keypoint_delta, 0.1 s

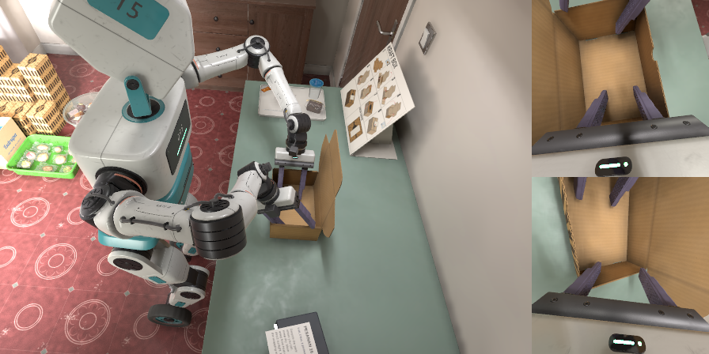R 143 856 489, 56 83 -8, 81 -56 -17, 89. L 133 910 641, -3 90 -44, -100 0 7, 60. Base. Camera 927, 4 78 62, 100 -5 0

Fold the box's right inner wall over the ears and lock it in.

R504514496489504494501503499 L499515500498502504498502503 B500500500
